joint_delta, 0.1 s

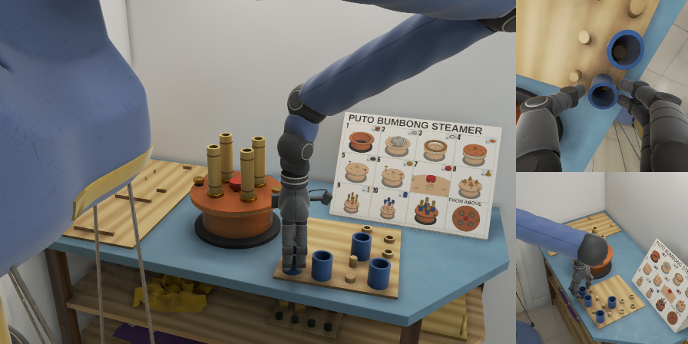R joints 82 45 -125 117 -55 -22 -49, 538 -259 52, 0 -1 -100, -90 -43 1, 55, tips 0 -39 176, 15 38 178, -15 38 178. Torso joints 903. Base. Camera -397 -613 696, 83 39 -40, 43 -90 0

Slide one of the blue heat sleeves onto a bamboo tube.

R500500500500500500500493t500504500i500496500m500496500 B500500500
